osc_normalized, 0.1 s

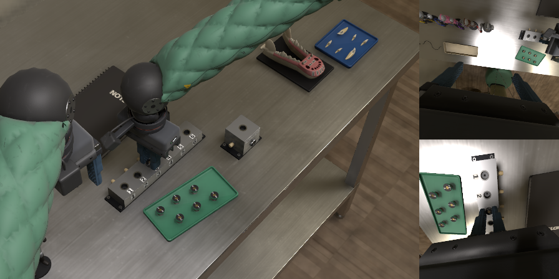R 757 93 44, 0 0 -100, 98 19 0, 15. L 645 345 306, 0 0 -100, 0 -100 0, 110. Camera 152 577 1147, 41 -44 -80, -70 -72 4

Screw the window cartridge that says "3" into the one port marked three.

[0.002, 0.001, -0.002, 0.000, 0.002, -0.005, 0.46, 0.002, 0.002, -0.002, 0.000, 0.000, 0.000, -1.00]
